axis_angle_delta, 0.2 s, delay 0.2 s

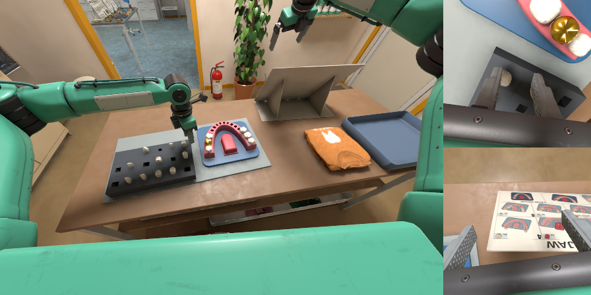R 821 -307 341, 42 -4 -91, 23 -96 15, 110. L 547 103 101, -1 0 -100, -88 -47 1, 38. Base. Camera 132 -5 546, 62 -4 -78, -6 -100 0

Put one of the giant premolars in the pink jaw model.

right position: 0.0 0.0 0.0
left position: 0.3 3.0 -0.7; rotation: -0.01 0.01 -1.00 17.7
base: 0.0 0.0 0.0
